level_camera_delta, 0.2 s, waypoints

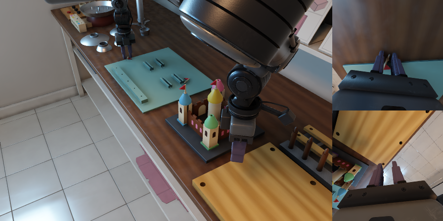R 149 527 509, 0 100 0, -22 0 -98, 27. L -232 734 1422, 0 100 0, 97 0 26, 23. Base. Camera 748, -2 61 79, 100 4 0

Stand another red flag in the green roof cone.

R500500500 L501502501500500500500 B500500500
